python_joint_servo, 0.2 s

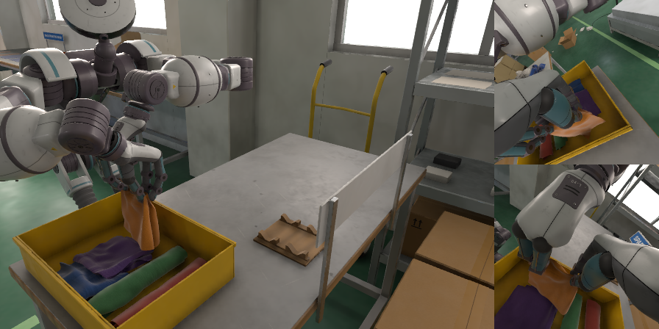R joints 104 58 -60 91 118 -85 -56, 713 -284 1032, -4 8 -100, 0 100 8, 0, tips 22 45 154, 30 64 155, 6 63 155. L joints 124 9 -86 94 94 -63 -5, 614 -283 1031, 3 9 -100, 0 100 9, 0, tips 21 -48 152, 28 -67 153, 6 -65 156. Torso joints 393. Base. Camera 1384 -729 1465, -56 71 -42, 78 62 1
right.servo_j([1.813, 1.007, -1.055, 1.590, 2.057, -1.478, -0.980])
right.gripper.move(0.000)
right.move_thumb(0.022, 0.045, 0.154)
right.move_index(0.030, 0.064, 0.155)
right.move_middle(0.006, 0.063, 0.155)
left.servo_j([2.163, 0.152, -1.495, 1.641, 1.649, -1.093, -0.090])
left.gripper.move(0.000)
left.move_thumb(0.021, -0.048, 0.152)
left.move_index(0.028, -0.067, 0.153)
left.move_middle(0.006, -0.065, 0.156)
torso.move(0.393)
base.move(0.000, 0.000, 0.000)

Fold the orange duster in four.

right.servo_j([1.814, 1.007, -1.055, 1.589, 2.056, -1.479, -0.981])
right.move_thumb(0.025, 0.077, 0.141)
right.move_index(0.029, 0.042, 0.145)
right.move_middle(0.007, 0.053, 0.150)
left.servo_j([2.163, 0.153, -1.495, 1.643, 1.649, -1.093, -0.088])
left.move_thumb(0.024, -0.073, 0.141)
left.move_index(0.029, -0.051, 0.147)
left.move_middle(0.007, -0.053, 0.150)
